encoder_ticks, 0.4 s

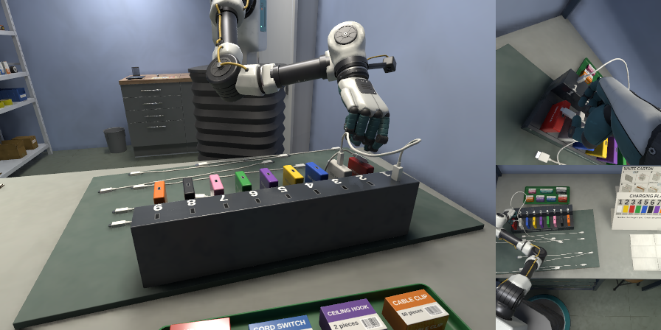R joints 11 45 91 9 -87 53, 426 -586 146, -12 -10 -99, 53 -85 2, 9, tips 17 30 106, 18 64 108, 6 44 74, -10 40 66, -22 39 59. Torso joints 435. Base. Camera 385 -1169 347, -29 87 -39, 95 31 -2
2178,2560,3083,2148,1061,2647,9,17,30,106,18,64,108,6,44,74,-10,40,66,-22,39,59,435,0,0,2048

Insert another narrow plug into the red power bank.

2028,2703,3152,2316,1225,2842,9,18,30,107,18,63,108,6,44,73,-10,40,66,-21,40,58,435,0,0,2048
